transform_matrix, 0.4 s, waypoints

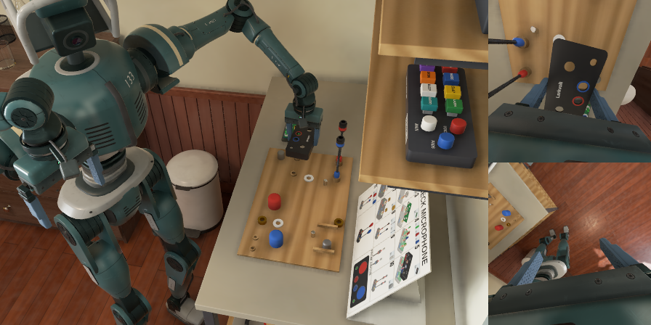R 321 -265 533, 0 0 -100, 0 -100 0, 110. L 336 505 111, 0 -1 -100, -96 -28 0, 76. Base. Camera 931 -518 1152, -46 55 -69, 80 59 -6
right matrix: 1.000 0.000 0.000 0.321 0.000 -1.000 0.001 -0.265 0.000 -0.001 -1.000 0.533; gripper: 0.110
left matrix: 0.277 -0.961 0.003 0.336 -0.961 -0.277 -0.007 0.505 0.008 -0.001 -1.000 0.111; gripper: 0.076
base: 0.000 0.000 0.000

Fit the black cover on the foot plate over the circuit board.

right matrix: 1.000 0.000 0.001 0.321 0.000 -1.000 0.001 -0.265 0.001 -0.001 -1.000 0.533
left matrix: 0.390 -0.921 0.001 0.305 -0.921 -0.390 0.003 0.639 -0.002 -0.002 -1.000 0.096; gripper: 0.063
